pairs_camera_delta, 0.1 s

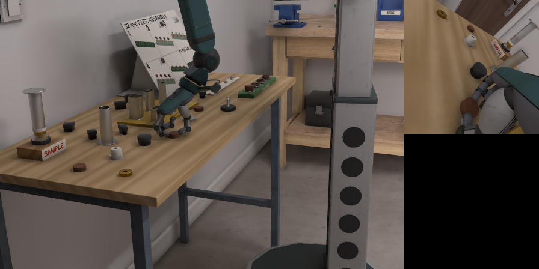R -81 7 1576, 3 95 31, -93 14 -34, 15, tips 17 25 106, 18 67 107, 7 44 69. Base. Camera 504, -4 -95 -32

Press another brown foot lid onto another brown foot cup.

position x=+0 y=-1 z=+0 rotation rx=-0.1 ry=+0.0 rz=+0.0 grip=-15 thumb thumb_x=+0 thumb_y=+4 thumb_z=-2 index index_x=+1 index_y=-7 index_z=-2 middle middle_x=+0 middle_y=+0 middle_z=-3 | base forward=+0 left=+0 turn_left=+0.0
